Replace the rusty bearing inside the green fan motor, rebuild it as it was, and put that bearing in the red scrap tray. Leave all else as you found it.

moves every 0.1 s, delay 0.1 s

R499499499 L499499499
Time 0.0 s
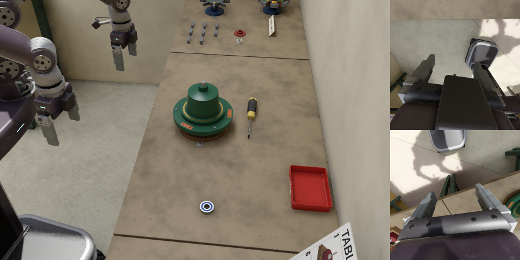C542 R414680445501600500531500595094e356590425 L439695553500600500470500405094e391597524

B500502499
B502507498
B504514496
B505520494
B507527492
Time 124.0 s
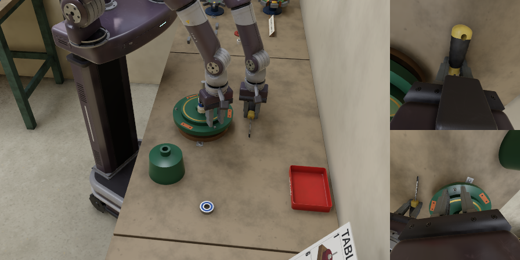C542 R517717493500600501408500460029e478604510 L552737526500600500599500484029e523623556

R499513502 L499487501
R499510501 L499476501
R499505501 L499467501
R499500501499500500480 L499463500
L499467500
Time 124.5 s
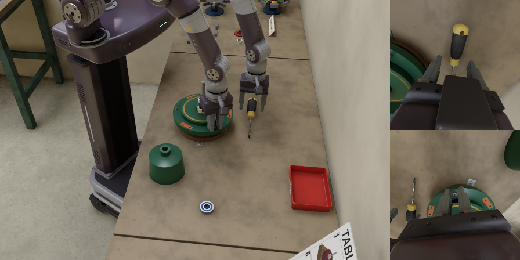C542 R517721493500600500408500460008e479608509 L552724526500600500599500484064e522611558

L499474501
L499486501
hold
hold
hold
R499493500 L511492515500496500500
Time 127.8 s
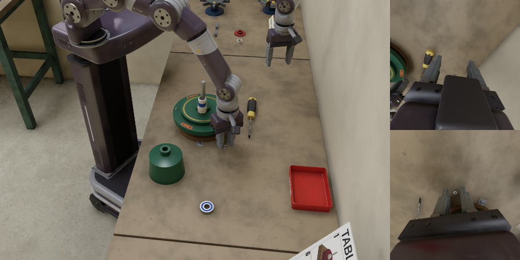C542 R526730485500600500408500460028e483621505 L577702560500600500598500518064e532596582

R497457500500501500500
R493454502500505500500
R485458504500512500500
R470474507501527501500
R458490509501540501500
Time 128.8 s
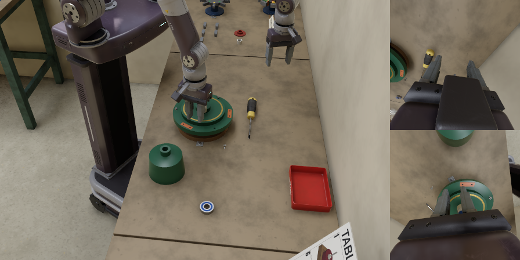C542 R498709492501600500416501555028e467592508 L577702560500600500598500518064e532596582

R469499521500543501500
R470499529500546501500
R474500536500546501500
R483500544500545501500
R492502546500542500500
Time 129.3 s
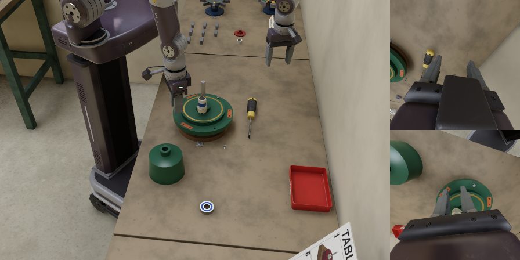C542 R484709509500600499486501599028e463586518 L577702560500600500598500518064e532596582

R497512532501527500500
R498520516501512500500
R499514505
R500504501
R499500500
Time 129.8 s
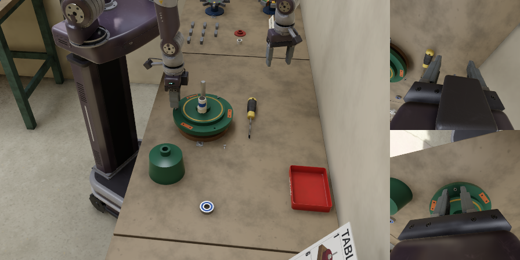C542 R484715518500600500512500599028e467590523 L577702560500600500598500518064e532596582

hold
hold
hold
hold
hold
R500506501500500500492
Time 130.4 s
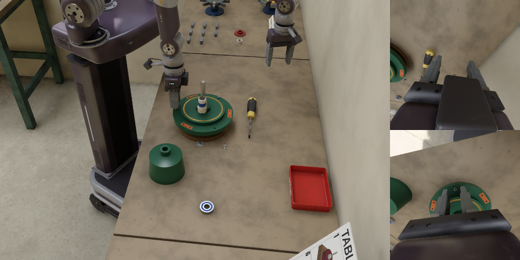C542 R484715518500600500511500599028e467591522 L577702560500600500598500518064e532596582

R500513501
R500514500
R499510500
R499505500
R499501500500500500480
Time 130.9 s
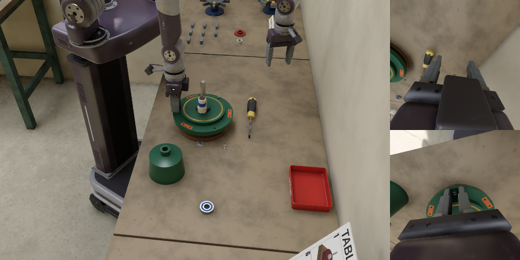C542 R484721518500600500511500599020e470596522 L577702560500600500598500518064e532596582

hold
R499499501
hold
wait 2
R499493501
R498487500
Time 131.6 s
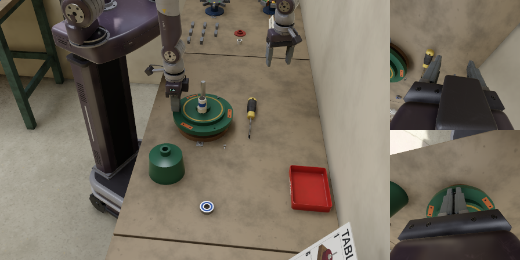C542 R484720518500600500511500599008e470595522 L577702560500600500598500518064e532596582

R496484496
R493485489
R485491477
R479499467
R480510469
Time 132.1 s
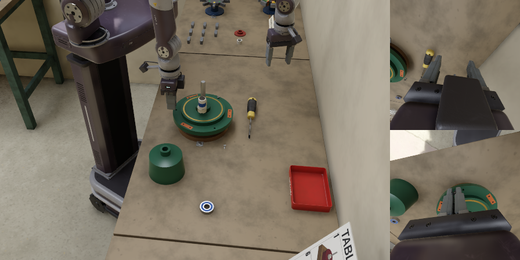C542 R479715509500600501511499599008e464590515 L577702560500600500598500518064e532596582

R485520478
R492528489
R497532497e508531491 Le500500500
R499529500e504529496 Le500500500
R499522501500500499500e501522499 Le502501500
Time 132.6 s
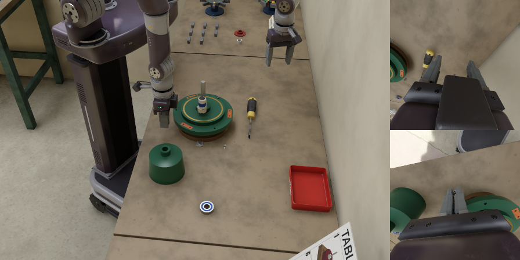C542 R475730503500600500511500599008e466603507 L577702560500600500598500518064e532596582

R498513501e501514499
R499507500e499508500 Le500500500
R500504500
R500503500
R499502501
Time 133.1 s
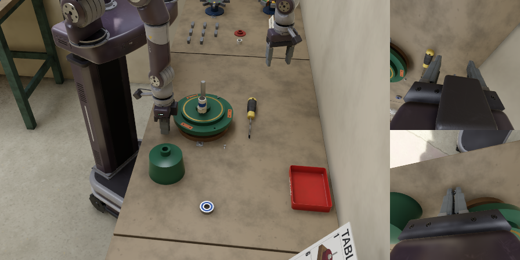C542 R475735503500600500511500599008e466608508 L577702560500600500598500518064e532596582

hold
hold
R498500500500500500514
hold
R499500501
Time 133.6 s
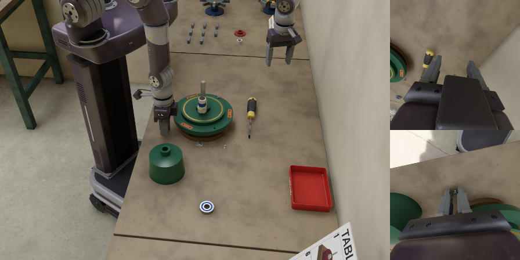C542 R475735503500600500511500599022e465609508 L577702560500600500598500518064e532596582

hold
hold
hold
R499498500500500500506
R499489500e502490498 Le501501501
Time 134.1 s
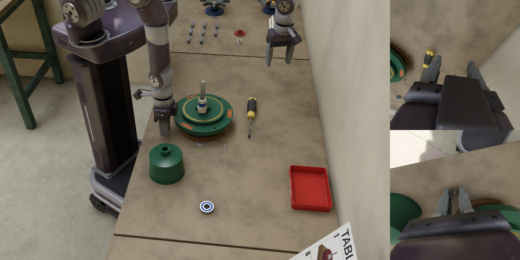C542 R475735503500600500511500599028e465608508 L577702560500600500598500518064e532596582

R499478500e501479498 Le500501500
R499467500e499469500 Le499501500
R500458501
R502455507500503500500
R505458516500508500500
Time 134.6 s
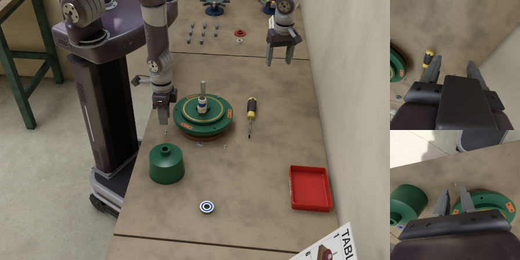C542 R475716504501600500513500599028e462591511 L577702560500600500598500518064e532596582

R511472531500515501500
R517489543501522501500
R521498546501527500500
R523500545500529500500
R522499538500529500500
